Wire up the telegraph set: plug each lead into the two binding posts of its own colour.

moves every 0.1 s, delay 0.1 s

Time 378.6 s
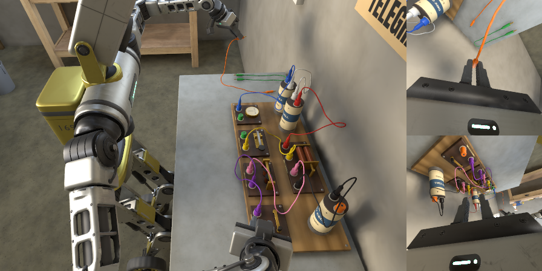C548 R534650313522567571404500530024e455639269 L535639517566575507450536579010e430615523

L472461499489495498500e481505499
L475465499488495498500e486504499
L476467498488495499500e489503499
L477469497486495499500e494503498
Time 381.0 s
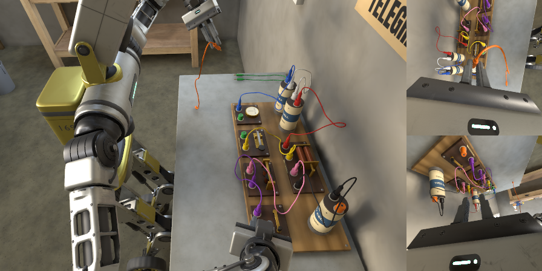C548 R534650313522567571404500530024e455639269 L510613438544578455414550503010e455603519

L496502435491498508500e545479477
L496502435491498508500e544478471
L496501434491497508500e545479465
L496501434491497509500e542479460
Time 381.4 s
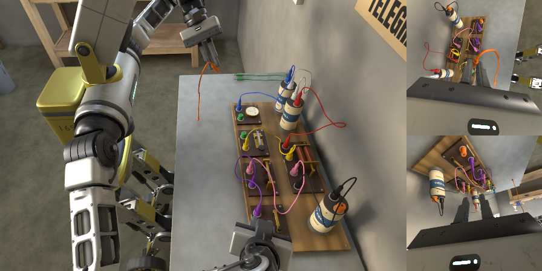C548 R534650313522567571404500530024e455640269 L509614409536576446408539494010e475594506

L497501434490497509500
L497501434489496509500
L497502434489495511500
L498503435487493513500e526492453
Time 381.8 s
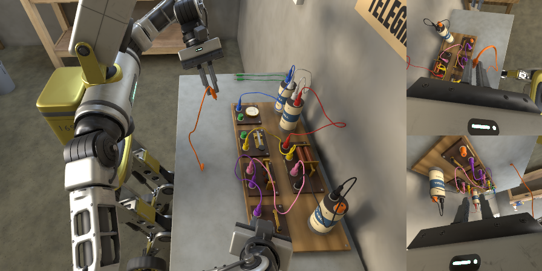C548 R534650313522567571404500530024e455640269 L507615381528573437404523484010e491588486

L500505438485490513500
L504510451485487512500
L510517464487485511500
L519528473489484508500
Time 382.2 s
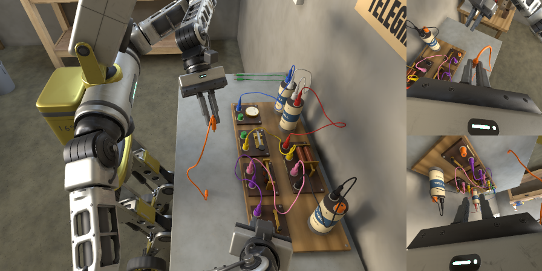C548 R534650313522567571404500530024e455640269 L508620359527564428407500464010e499588470

L526539476492483506500
L530547477495484504500
L533551476497486502500
L534552476499489500500
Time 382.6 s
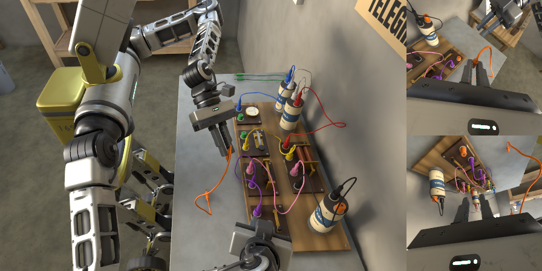C548 R534650313522567571404500530024e455640269 L520640348539561431417490445010e506600457

L534552476502491498500e507531464
L533552476504493497500e503527462
L533552476505494497500
L532552478505495497500
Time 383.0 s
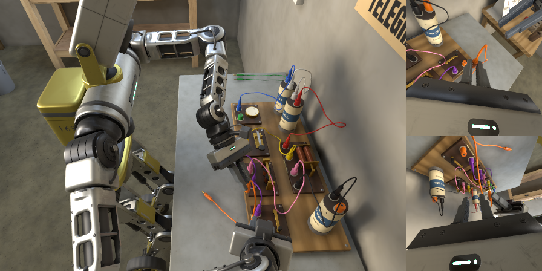C548 R534650313522567571405500530024e455640269 L534662337547563438423495436010e507613441

L529550480505496497500
L523546484e493527471
L517540490e493523479
L511531495501499499500
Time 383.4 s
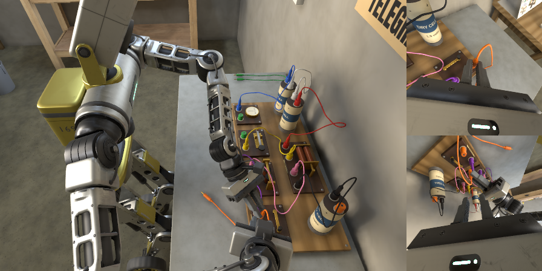C548 R534650313522567571404500530024e455640269 L543682329551564443426499433010e505625428

L506524499
L502513500
L501504501
hold
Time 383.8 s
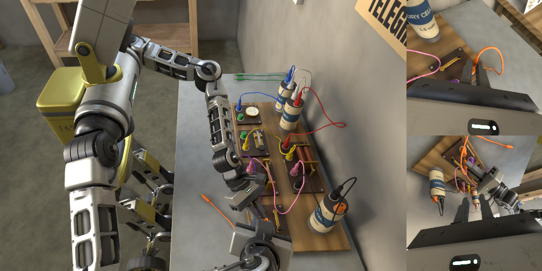C548 R534650313522567571404500530024e455640269 L544688329551565444426500433010e503629426

hold
hold
hold
L500501499498500500500
L499502499496500500500
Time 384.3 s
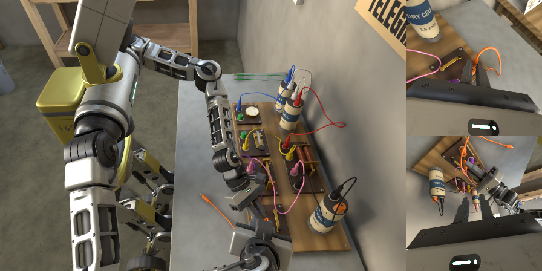C548 R534650313522567571404500530024e455640269 L544689329552564444426500433010e503630427

L499503499
L500503499
L500504499
L500505500
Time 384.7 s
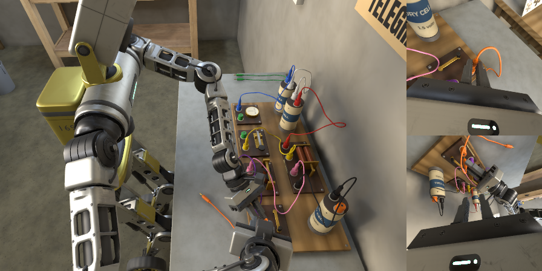C548 R534650313522567571404500530024e455640269 L544690328552563442426498433010e503632427

L500505500
L500504500
L500504500
L500504500
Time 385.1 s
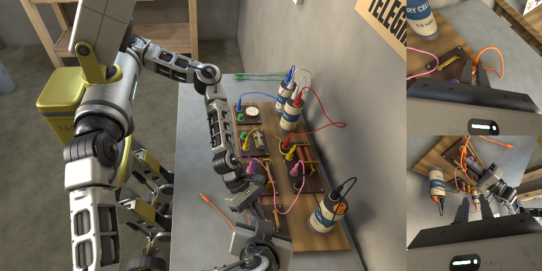C548 R534650313522567571404500530024e455640269 L544692328552563442426498433010e503633427

hold
hold
L500502500500500500500
hold
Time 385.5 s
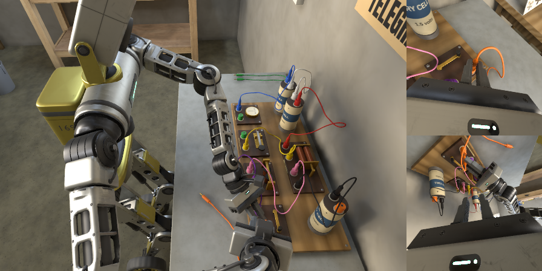C548 R534650313522567571404500530024e455640269 L544692328552562441426498433010e503633427

hold
L500505500
R500500500 L500509500
L500512500501500501500
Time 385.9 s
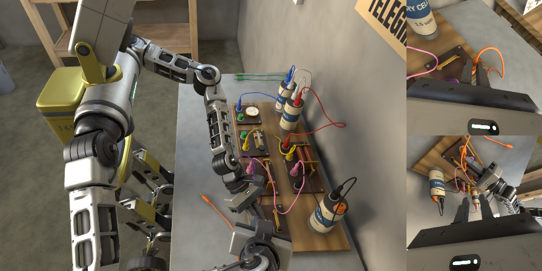C548 R534650313522567571404500530024e455640269 L544693328552562441426498433010e502635427

L500513501502500502500
L500515501
L500518501502500502500
L500518501
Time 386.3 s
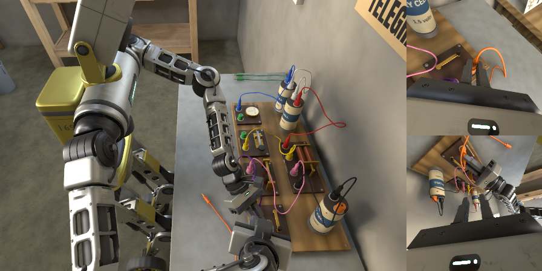C548 R534650313522567571404500530024e455639269 L544694328552562441426498433010e502636427

hold
L499513501503499503500
hold
hold
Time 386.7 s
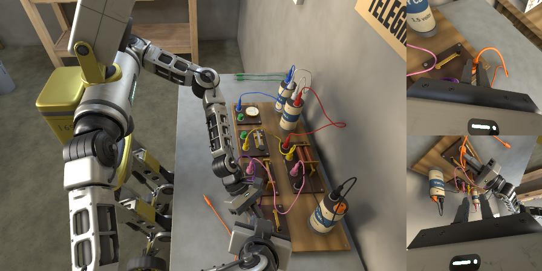C548 R534650313522567571404500530024e455640269 L544696328552562442426499433010e502636426

L500513501502500503500
hold
hold
L500508501501500502500
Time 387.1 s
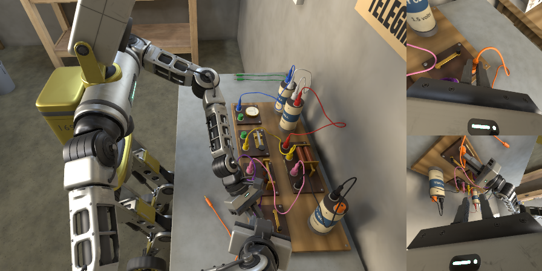C548 R534650313522567571404500530024e455640269 L544696328552562441426498433010e502636426

L500503500500500501500e501496499
L500500500e501495499
L500498500
L500497500500500500500
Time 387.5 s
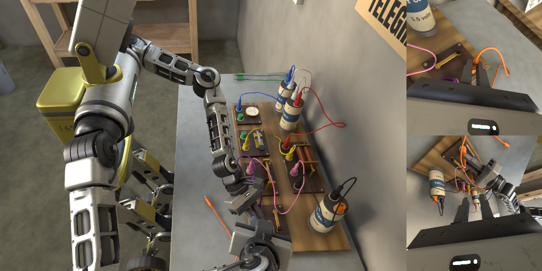C548 R534650313522567571404500530024e455640269 L544696328551563441426498433010e502635426

hold
hold
L500500500500500500500
hold
hold
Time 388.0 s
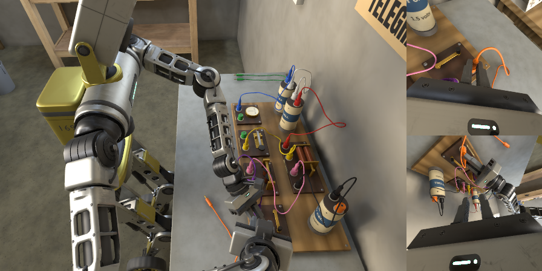C548 R534650313522567571404500530024e455639269 L544696328551563442426498433010e502635426

hold
L500500500500500500514
hold
hold
hold
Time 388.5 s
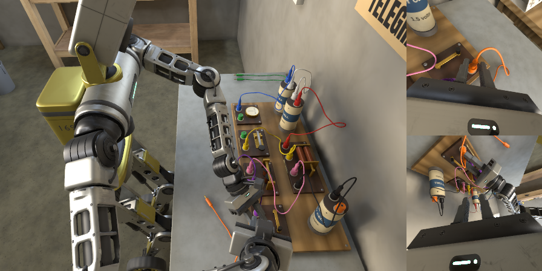C548 R534650313522567571404500530024e455639269 L544696328551563442426498433024e502635426

L500500501
L498493504499500499500
L496484507499499500500
R498497503499498500500 L494473514498496503500
R496495506498494500500 L492464523496491506500e511479527
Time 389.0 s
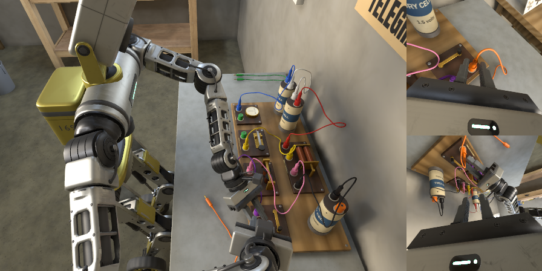C548 R534650313521567571404500529024e455639269 L543689332552563442428496431024e504632432

R490505516497485499500 L493457532493485511500
R484521526495477499500 L495453539491480515500
R479535534494472499500 L497456545490477518500
R476543538493469498500 L498461548489475519500e501487542
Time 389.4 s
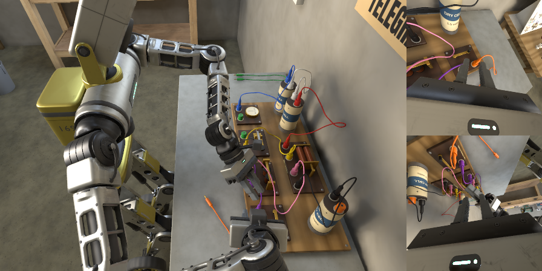C548 R527657324500572570400503498024e461644272 L540670348554567448452473416024e508624448

R475546540493468498500e517523518 L498467550488474519500e499489541
R475546541493469499500e519522519 L499474551488474519500e496493541
R475546540494470499500e520517518 L499481552488474520500e493499541
R476544537494470498500e520512518 L500485554488474520500e490500542
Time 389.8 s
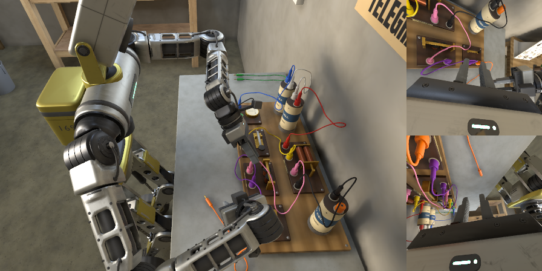C548 R516678341472578555412502452024e469652280 L539657370552573456497450413024e506621466

R480542530495475498500e517510516 L499491555489474520500e486503543
R485538523496483499500e511510514 L499495556489474520500e483504543
R489531515498491500500 L499498556488474520500e479506543
R492525509499497500500 L499500556488474519500e476507541
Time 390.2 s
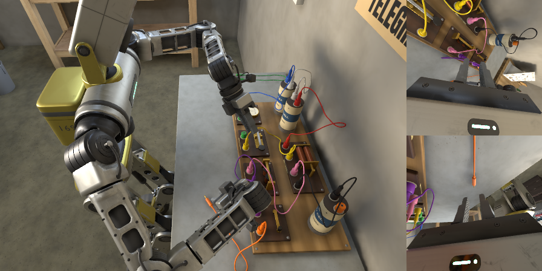C548 R509694352459582541430500429024e474657287 L539654395546580462544442432024e498622485

R496515504 L499502556489475519500e473505540
L499503556489475520500e470503539
L499502555489475519500
L499502554489475519500
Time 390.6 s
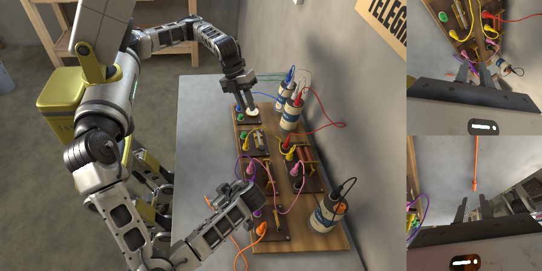C548 R508698353459582540430500429024e473658287 L538655419536586463580451466024e485624502

R500500500 L499500553488474519500
L499499552489474519500
L499498549489476519500
L500496546489477518500
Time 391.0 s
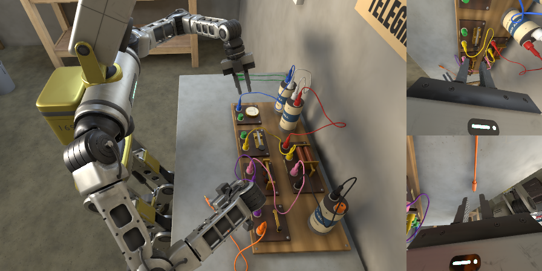C548 R508698353459582540430500429024e473658287 L537654442526587459597475508024e472624512

L500495539491479516500
L499496532493482513500
L499496525495487509500
L500496519496492506500
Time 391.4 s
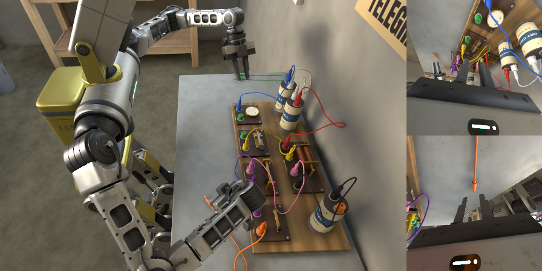C548 R508698353459582540430500429024e473658287 L537652457520587455593497536024e465623516

L500498511
L500500504500499501500
hold
hold
